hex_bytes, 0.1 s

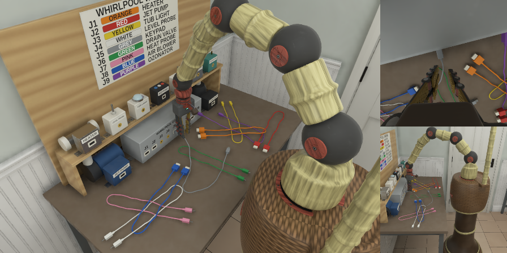R -32 851 989, 1 100 1, 77 -1 64, 27. Base. Camera 1777, 0 64 77, 100 1 0

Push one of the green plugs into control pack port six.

72A8498008018029E1CC5800800800
